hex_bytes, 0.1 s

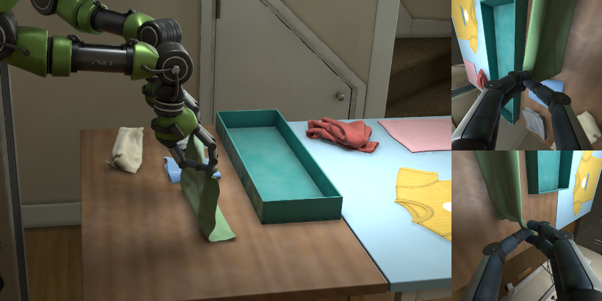R -18 613 1344, 57 81 10, 80 -58 15, 0, tips 0 -3 145, 12 9 148, -12 2 145. L -61 614 1564, 57 81 11, -80 59 -15, 0, tips 0 3 146, 12 -2 146, -12 -7 147. Base. Camera 788, 1 39 92, 100 -4 0

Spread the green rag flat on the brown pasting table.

80279D817813807805FFF8008008008008008008008008008058688167E57FB7F8FFF800800800800800800800800800800800800
